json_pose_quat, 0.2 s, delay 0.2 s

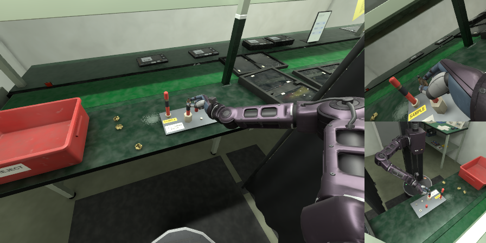R 605 -122 877, 40 85 -33, 90 -43 0, 2, tips 12 30 103, 13 53 106, 6 37 53, -9 36 47, -18 35 43. Camera 124 -21 1274, 68 -10 -72, -15 -99 -1
{"arm": {"position": [0.605, -0.122, 0.877], "rotation": [0.309, -0.688, -0.437, -0.489], "gripper": 0.002, "thumb": [0.012, 0.030, 0.103], "index": [0.013, 0.053, 0.106], "middle": [0.006, 0.037, 0.053], "ring": [-0.009, 0.036, 0.047], "little": [-0.018, 0.035, 0.043]}}

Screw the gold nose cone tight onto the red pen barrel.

{"arm": {"position": [0.604, -0.123, 0.876], "rotation": [0.262, -0.729, -0.373, -0.510], "gripper": 0.000, "thumb": [0.018, 0.055, 0.091], "index": [0.020, 0.019, 0.086]}}
